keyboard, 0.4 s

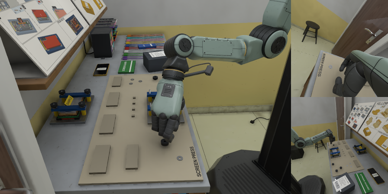R 64 450 545, 2 100 -1, -38 -1 -92, 11, tips 22 35 128, 24 77 130, 8 52 90, -13 49 80. Base. Camera 504, -2 50 87, 100 3 0

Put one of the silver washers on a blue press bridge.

> d13 f16 s45 e6 j1
